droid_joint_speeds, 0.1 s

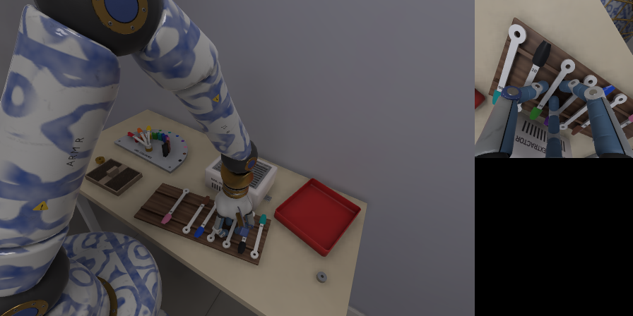R joints 1 25 -1 125 0 29 -122, 427 -16 776, 0 -1 -100, -49 87 0, 21, tips 0 -19 146, 16 9 146, -16 9 146. Torso joints 442. Base. Camera 150 -260 1323, 57 52 -64, 72 -69 9

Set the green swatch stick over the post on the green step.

[0.00, 0.00, 0.00, 0.00, 0.00, 0.00, 0.00, 0.87, 0.000, 0.024, 0.003, -0.022, -0.015, 0.002, 0.023, -0.007, 0.002, 0.000, 0.000, 0.000, 0.00]
